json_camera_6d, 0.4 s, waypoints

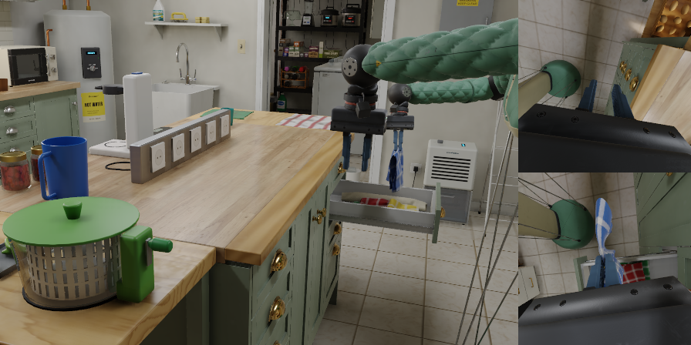R 528 -95 1945, -6 99 -10, -97 -3 24, 5. L 208 -18 1103, -2 96 28, -94 -11 32, 28. Base. Camera 1400, 2 -96 -28
{"right": {"position": [0.528, -0.095, 1.945], "rotation": [-0.231, -0.111, -0.967, -0.971, -0.034, 0.236], "gripper": 0.005}, "left": {"position": [0.208, -0.018, 1.103], "rotation": [-0.338, 0.260, -0.904, -0.941, -0.115, 0.319], "gripper": 0.028}, "base": [0.000, 0.000, 0.000]}

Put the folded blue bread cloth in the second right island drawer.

{"right": {"position": [0.617, -0.074, 2.081], "rotation": [-0.229, -0.110, -0.967, -0.972, -0.034, 0.233], "gripper": 0.006}, "left": {"position": [0.208, -0.018, 1.104], "rotation": [-0.338, 0.259, -0.905, -0.941, -0.114, 0.319], "gripper": 0.028}, "base": [0.000, 0.000, 0.000]}
